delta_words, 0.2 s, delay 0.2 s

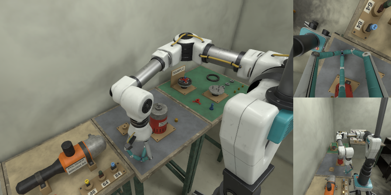R -35 640 433, 0 100 0, -57 0 82, 9, tips 0 -10 197, 11 5 198, -10 6 198. Camera 662, -2 61 79, 100 2 0

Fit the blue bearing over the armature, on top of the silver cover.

R right 18 up 70 away 41 close 2t500514495i478489490m521488490
